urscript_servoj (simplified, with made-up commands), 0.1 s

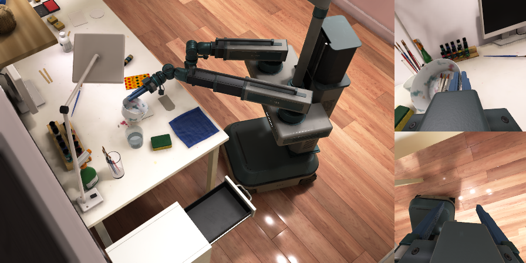R joints 14 26 2 0 -90 -14, 466 -275 678, 0 0 -100, 0 -100 0, 80. L joints -29 122 120 -74 -51 68, 830 -53 863, 91 36 -22, 32 -93 -20, 6. Torso joints 427. Camera 805 1230 2432, -14 -54 -83, -97 22 1
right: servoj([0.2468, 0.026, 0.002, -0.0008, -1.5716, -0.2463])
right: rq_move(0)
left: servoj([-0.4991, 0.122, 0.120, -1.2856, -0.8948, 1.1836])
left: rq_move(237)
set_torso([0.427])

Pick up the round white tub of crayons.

left: servoj([-0.4831, 0.137, 0.134, -1.2211, -0.8860, 1.1344])
left: rq_move(244)
